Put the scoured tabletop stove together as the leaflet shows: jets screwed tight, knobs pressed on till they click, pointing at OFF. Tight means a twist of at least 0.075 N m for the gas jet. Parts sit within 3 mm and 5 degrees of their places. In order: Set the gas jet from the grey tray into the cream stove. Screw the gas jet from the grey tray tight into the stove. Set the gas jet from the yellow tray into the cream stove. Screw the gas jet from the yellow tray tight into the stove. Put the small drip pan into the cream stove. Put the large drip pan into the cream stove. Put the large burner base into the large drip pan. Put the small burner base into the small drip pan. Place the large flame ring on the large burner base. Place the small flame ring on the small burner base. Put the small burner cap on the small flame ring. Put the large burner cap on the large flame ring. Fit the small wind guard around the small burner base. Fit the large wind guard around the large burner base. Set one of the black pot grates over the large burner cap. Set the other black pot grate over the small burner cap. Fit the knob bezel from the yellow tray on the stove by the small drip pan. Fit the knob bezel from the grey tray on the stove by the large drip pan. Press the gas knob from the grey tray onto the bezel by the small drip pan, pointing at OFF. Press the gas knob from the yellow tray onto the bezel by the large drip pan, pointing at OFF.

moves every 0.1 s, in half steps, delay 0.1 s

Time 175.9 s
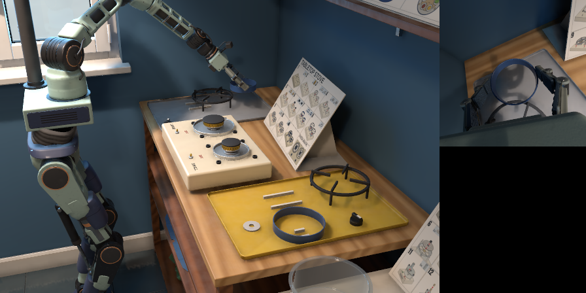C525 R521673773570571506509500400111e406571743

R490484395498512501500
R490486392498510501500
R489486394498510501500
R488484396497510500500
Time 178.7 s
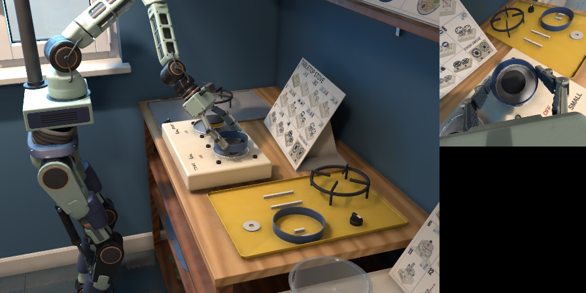C525 R505671631566571475464500407111e431557703

hold
hold
hold
R500510503503500507500
R501518504504500515500
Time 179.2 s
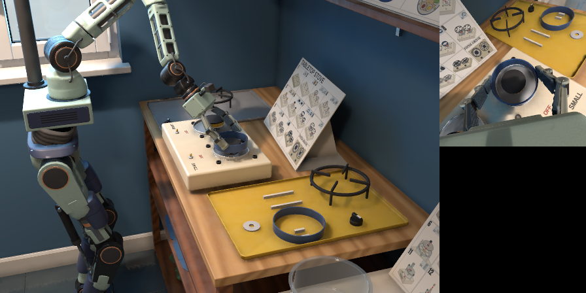C525 R505671632565572475464500407111e431557703

R501514502504500512500
R502510499
R503506497501500502500
R506504498
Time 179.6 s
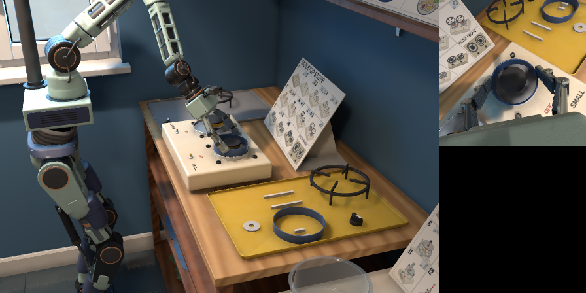C525 R506674632560576477464500407111e432555698

R504502499499500498500
R501504502499500496500
R500506503497500493500
R498504501495500491500
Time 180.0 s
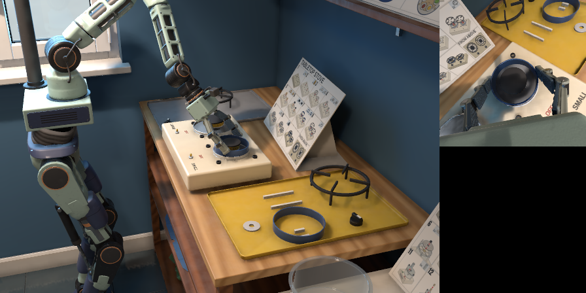C525 R506675632562575477464501407111e433557698

R496504501497500493500
R496504501497500493500
R497504500
hold
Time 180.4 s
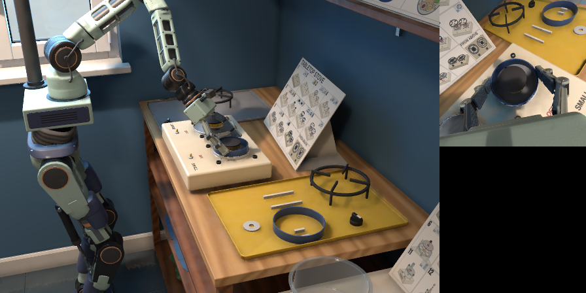C525 R506676632566571475464500407111e434562704

hold
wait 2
R500502500
R500504500
hold
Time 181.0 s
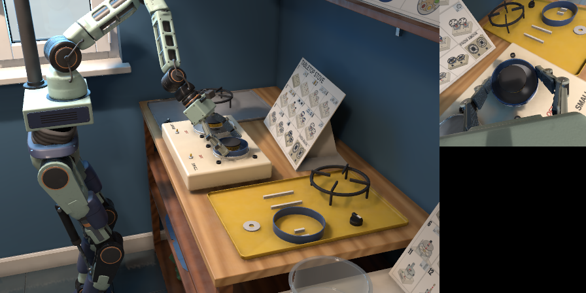C525 R506677632566571474464500407111e435563705

R500502500500500500513
hold
hold
hold
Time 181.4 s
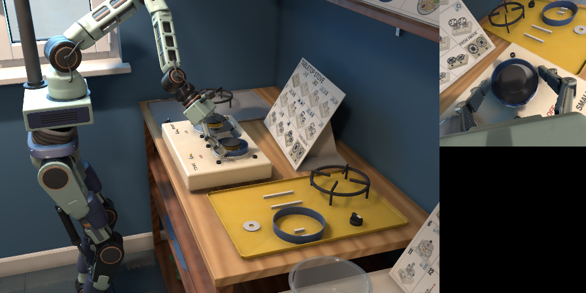C525 R506677632566571474464500407125e435564705

hold
hold
R500480500
R500462500
R498452501
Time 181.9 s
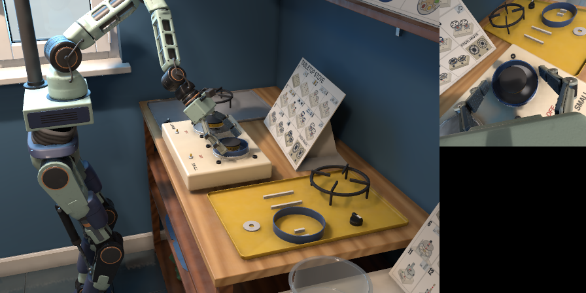C525 R506674632566571474464500407125e434562705

R500454500
R500464500
R500476500
hold
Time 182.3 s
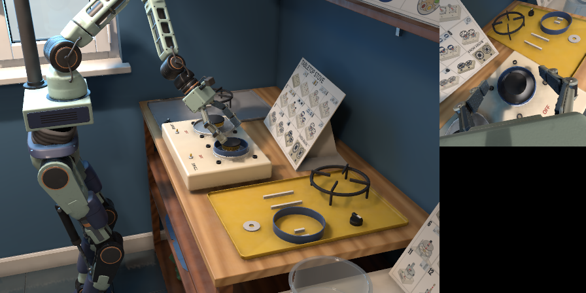C525 R506665632566571474464500407125e428553702

R500498500
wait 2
B500499500
B500495500
B500490500
